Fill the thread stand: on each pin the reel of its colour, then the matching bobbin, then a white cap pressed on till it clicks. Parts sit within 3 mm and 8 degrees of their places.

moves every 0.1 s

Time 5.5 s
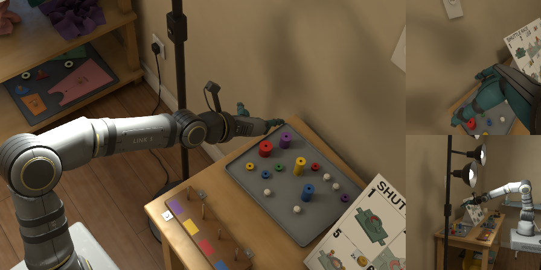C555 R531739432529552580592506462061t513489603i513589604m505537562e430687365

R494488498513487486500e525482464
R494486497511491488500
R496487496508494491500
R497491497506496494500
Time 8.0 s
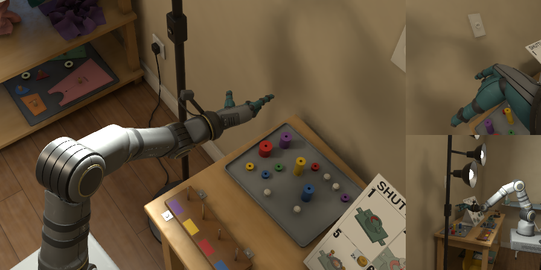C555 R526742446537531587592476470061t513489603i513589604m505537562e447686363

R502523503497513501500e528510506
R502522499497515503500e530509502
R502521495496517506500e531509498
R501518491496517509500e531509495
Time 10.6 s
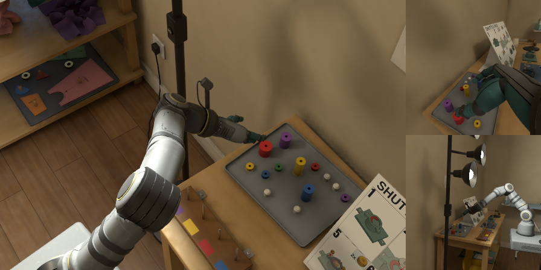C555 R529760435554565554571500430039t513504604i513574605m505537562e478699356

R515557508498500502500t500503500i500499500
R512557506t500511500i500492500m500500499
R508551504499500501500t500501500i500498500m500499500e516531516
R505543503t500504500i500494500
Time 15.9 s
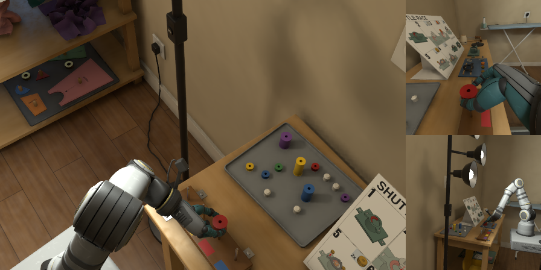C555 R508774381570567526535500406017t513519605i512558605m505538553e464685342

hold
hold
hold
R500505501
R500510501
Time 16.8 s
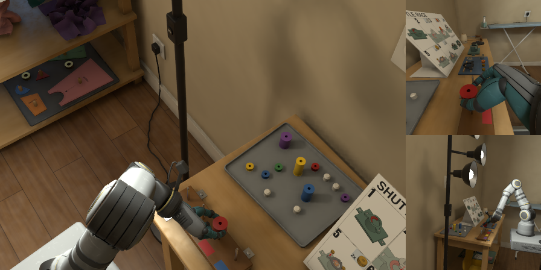C555 R509778382570567526535500406017t513519605i512558605m505538553e469688344

R501509500
R501512500e515510504
R501517500
R500522499
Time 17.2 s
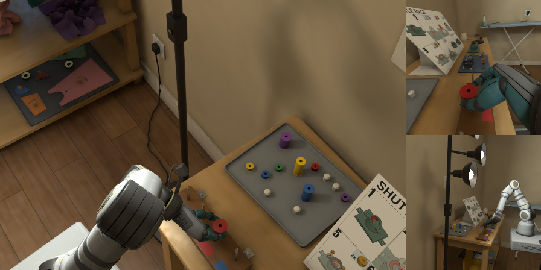C555 R509781382570567526535500406017t513519605i512558605m505538553e473691346

R500525500
R500525500
R500521500
R500516500
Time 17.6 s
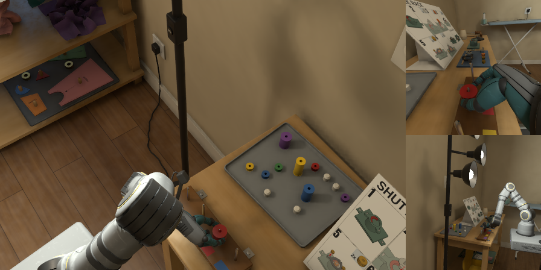C555 R509789382570567526535500406017t513519605i512558605m505538553e479696350

hold
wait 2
Rt499512497
hold
hold
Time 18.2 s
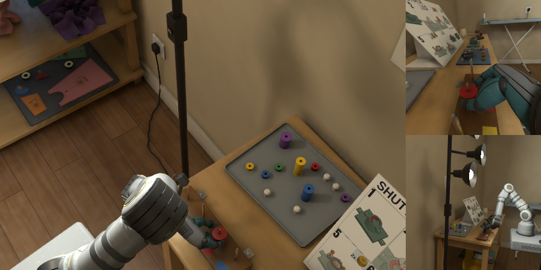C555 R509791382570567526535500406016t513519604i512558605m505538553e481698351

Rt499506499i501494499
R501499499t501500500i500499500
Rt500499500i500501500
Rt500499500i500502500
R501500500t500498500i500502500
Rt500497500i500503500
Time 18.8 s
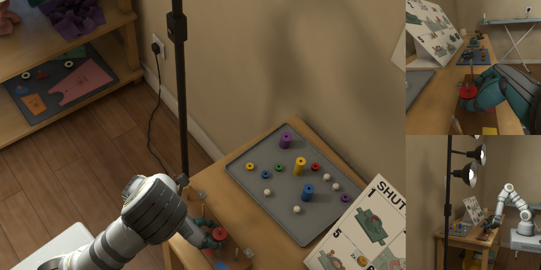C555 R509791382570567526535500406020t513516605i512560605m505538553e480698351

Rt500492500i500508500m500499504
Rt500494500m500500505
Rm500500505
Rm500500505
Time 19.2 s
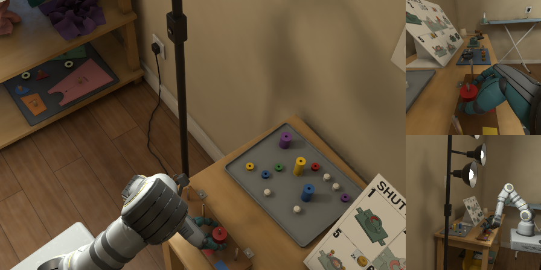C555 R509791382570567526535500406030t513510605i512568605m505537557e480698351

R500498500t500501500i500499500m500500504
R500493500t500502500m500499504
R502486502
R506479509500499500500
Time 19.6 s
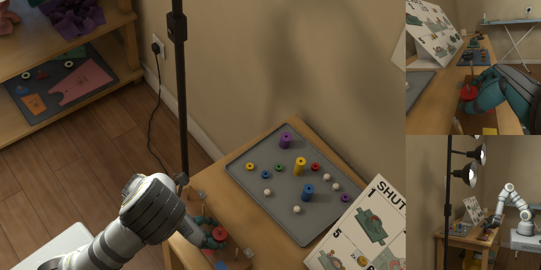C555 R509789382570567526535500406028t513511605i512567605m505536562e479697350

R512475517500497500500e489488491
R521476531500494499500
R528480542500490499500
R534487550501487499500
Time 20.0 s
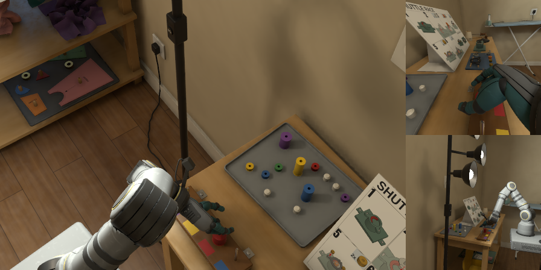C555 R514782390568567529540500408027t513512605i512567605m505536562e477694348

R536492553501485499500
R538496555501484499500
R538498555501483499500e516519511
R538500556501482499500
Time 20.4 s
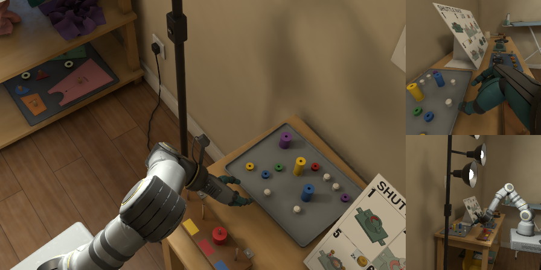C555 R525780407563566540554500416027t513512605i512567605m505536562e480698352

R538502555501481498500
R538503555501482498500
R538504555501483498500
R537505554501485499500
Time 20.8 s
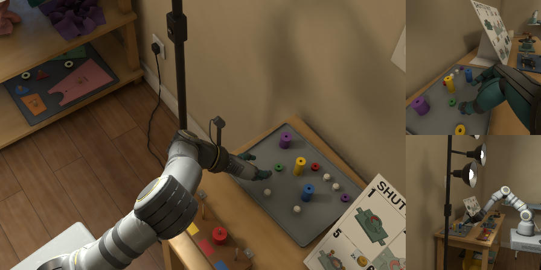C555 R536781425556565552568500427027t513512605i512567605m505536562e485705357

R535506550501487499500
R530507544501491499500
R525508535501494499500e508528518
R518508526e506524514
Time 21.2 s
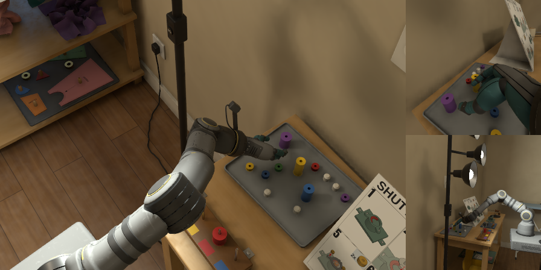C555 R545783440550565558576500435027t513512605i512567605m505536562e488714363

R512507517
R507505509
hold
hold
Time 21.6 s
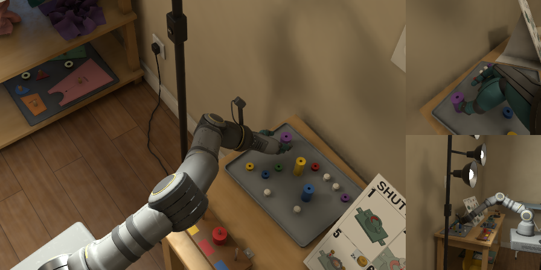C555 R548785445549564559577500436027t513512605i512567605m505536562e489719366

hold
hold
R504504504
R508510509
R512516513
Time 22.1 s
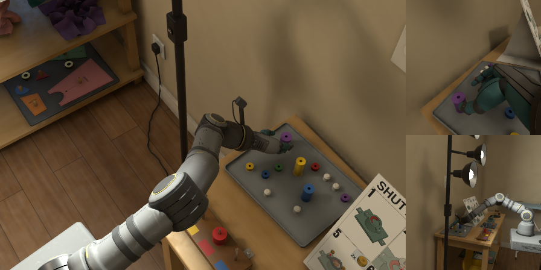C555 R549786446549564559577500436027t513512605i512567605m505536562e489720367

R513518515
R511516512
R508513509t500503500i500497500
R505508505t500505500i500495500
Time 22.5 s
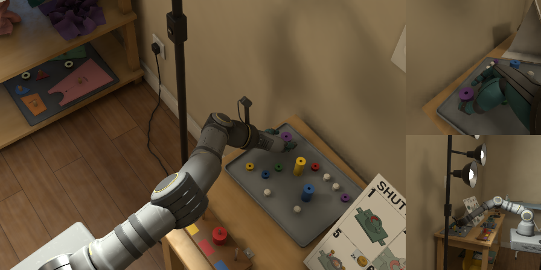C555 R553791450549564559577500436026t513512605i512566605m505536562e489727371

R502505502
Rt500505500i501495500
Rt500504500i501495500
Rt500504500i500495500
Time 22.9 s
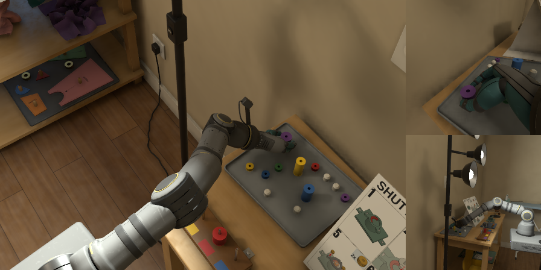C555 R553792451549564559577500436018t513518605i513560605m505536562e489729372

Rt500505500i500495500
Rt500505500i500495500
Rt500501500i500499500
Rt500505499i501495499m500500499
Rt500509497i501491497m500500497
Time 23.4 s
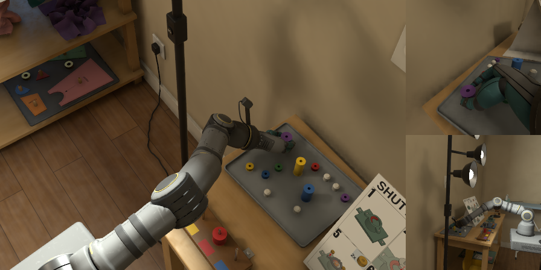C555 R553792451549564559577500436014t513520605i513558606m505536562e489728372

R499496499t500511497i501489497
R497491498m500500497
R491485494t501512497i501489497m500500497
R483481488
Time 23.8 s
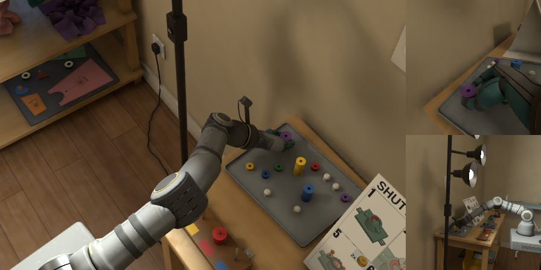C555 R552790450549564559577500436013t512521604i513556605m506536558e489727371

R471479480m500500497
R460478472500501501500
R451477467500502501500
R446478463499503501500m500500498e488458475
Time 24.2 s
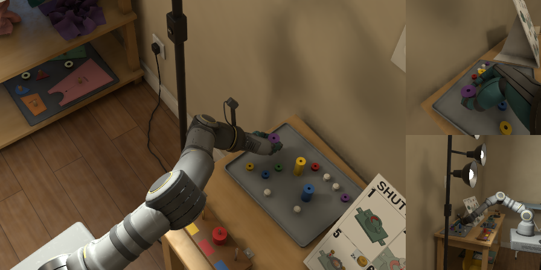C555 R542784443549564559577500436012t513521604i512556605m506536556e487715365

R444479462499503500500
R443480461499503500500
R443481461499503500500m500501499
R442482461499504500500
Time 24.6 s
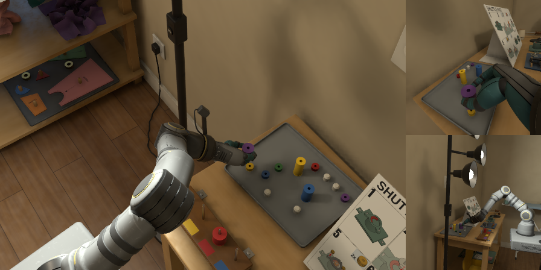C555 R524777431551564558575500434013t513521604i512556605m506537554e482702357

R442483461e473468482
R442484461500504501500e470470482
R444485461e468471482
R446487463499503501500e466473484
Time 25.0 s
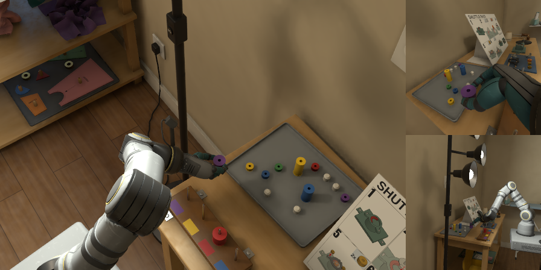C555 R506772418553564556573501431013t513521604i512556605m506537553e473692352

R452490467e468478487
R460495472
R471500479
R481504486500501500500
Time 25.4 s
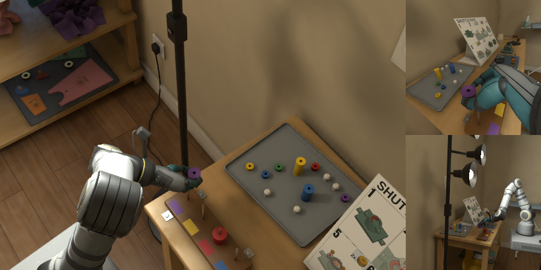C555 R493770409553564555572500430013t513521604i512556605m506537553e464686348

R490506493
hold
hold
hold
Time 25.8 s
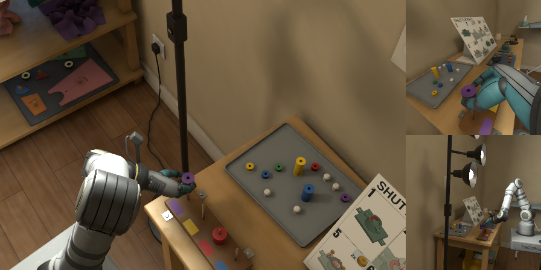C555 R490771407554564555571500430013t513521604i512556605m506537553e463686349

hold
R500504501
R499507501
R499509501
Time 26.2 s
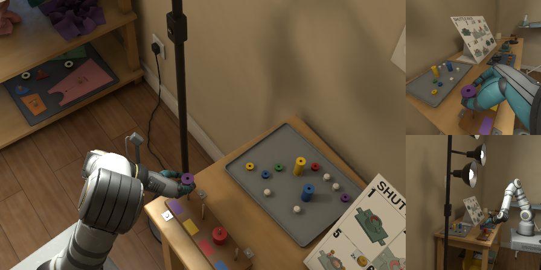C555 R490772407554564555571500430013t513521604i512556605m506537553e464687349

R500508501
R501507500
R501507500
R500509500
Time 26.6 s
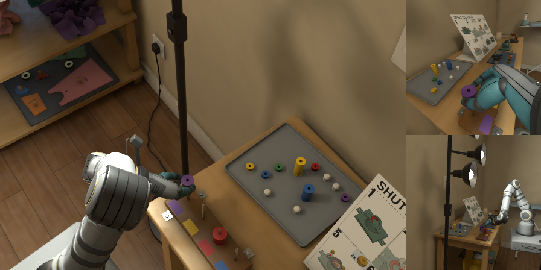C555 R490775407554564555571500430013t513521604i512556605m506537553e467688352

R500513500
R500520500
R501526500
R501530499
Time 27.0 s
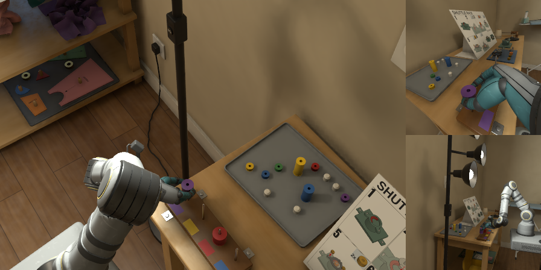C555 R490781408554564555571500430013t513521604i512556605m506537553e470692356

R501529499
R500524499
R500517500
R500510500
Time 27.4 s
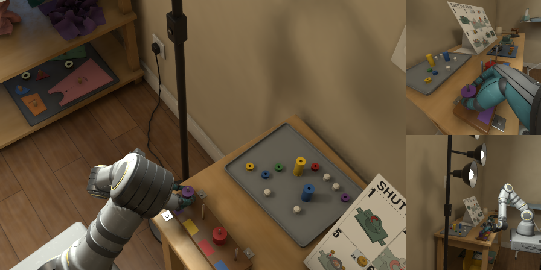C555 R490788407554564554571500430013t513521604i512556605m506537553e475698362

hold
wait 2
Rt500508498i501492498m500500499
R501499500t500503500i500497500m500500499
Rt500499500i500501500m500500501
